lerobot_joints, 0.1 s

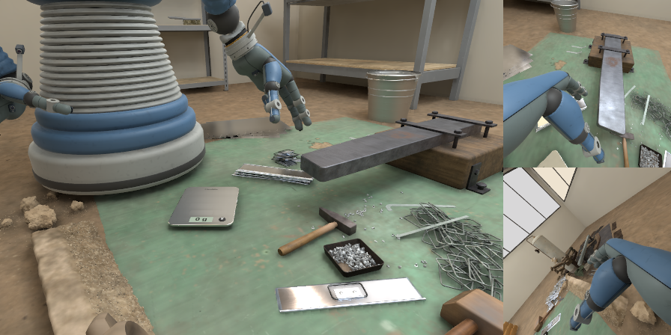R joints 45 3 19 68 -48 83 57, 404 52 288, 21 95 -25, 97 -22 -4, 154, tips 26 -17 196, 37 167 199, 7 168 200, -22 168 194. L joints 64 23 -3 102 33 39 129, 131 641 242, 40 38 -83, 90 -32 29, 154, tips 26 18 196, 41 -167 199, 11 -168 200, -18 -64 108. Torso joints 65. Camera 987 742 450, -90 -22 -38, -23 97 -2
{"right_j1.pos": 45.3, "right_j2.pos": 2.9, "right_j3.pos": 19.4, "right_j4.pos": 68.4, "right_j5.pos": -48.5, "right_j6.pos": 83.3, "right_j7.pos": 56.7, "right_grip.pos": 100, "right_thumb_x.pos": 26.3, "right_thumb_y.pos": -17.3, "right_thumb_z.pos": 196.4, "right_index_x.pos": 37.1, "right_index_y.pos": 167.0, "right_index_z.pos": 198.5, "right_middle_x.pos": 7.0, "right_middle_y.pos": 167.8, "right_middle_z.pos": 199.6, "right_ring_x.pos": -22.1, "right_ring_y.pos": 168.4, "right_ring_z.pos": 193.7, "left_j1.pos": 63.9, "left_j2.pos": 22.9, "left_j3.pos": -3.3, "left_j4.pos": 102.2, "left_j5.pos": 32.8, "left_j6.pos": 39.0, "left_j7.pos": 128.8, "left_grip.pos": 100, "left_thumb_x.pos": 26.4, "left_thumb_y.pos": 17.7, "left_thumb_z.pos": 196.3, "left_index_x.pos": 41.4, "left_index_y.pos": -166.8, "left_index_z.pos": 198.6, "left_middle_x.pos": 10.9, "left_middle_y.pos": -167.6, "left_middle_z.pos": 199.6, "left_ring_x.pos": -18.0, "left_ring_y.pos": -64.4, "left_ring_z.pos": 107.6, "t1.pos": 65.0}

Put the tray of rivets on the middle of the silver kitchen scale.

{"right_j1.pos": 45.3, "right_j2.pos": 2.9, "right_j3.pos": 19.4, "right_j4.pos": 68.3, "right_j5.pos": -48.5, "right_j6.pos": 83.3, "right_j7.pos": 56.7, "right_grip.pos": 100, "right_thumb_x.pos": 26.3, "right_thumb_y.pos": -17.3, "right_thumb_z.pos": 196.4, "right_index_x.pos": 37.1, "right_index_y.pos": 167.0, "right_index_z.pos": 198.5, "right_middle_x.pos": 7.0, "right_middle_y.pos": 167.8, "right_middle_z.pos": 199.6, "right_ring_x.pos": -22.1, "right_ring_y.pos": 168.4, "right_ring_z.pos": 193.7, "left_j1.pos": 64.4, "left_j2.pos": 21.8, "left_j3.pos": -4.0, "left_j4.pos": 102.4, "left_j5.pos": 33.4, "left_j6.pos": 39.0, "left_j7.pos": 127.9, "left_grip.pos": 100, "left_thumb_x.pos": 26.4, "left_thumb_y.pos": 17.3, "left_thumb_z.pos": 196.4, "left_index_x.pos": 41.5, "left_index_y.pos": -166.9, "left_index_z.pos": 198.6, "left_middle_x.pos": 10.2, "left_middle_y.pos": -167.6, "left_middle_z.pos": 199.6, "left_ring_x.pos": -18.0, "left_ring_y.pos": -64.4, "left_ring_z.pos": 107.2, "t1.pos": 65.0}
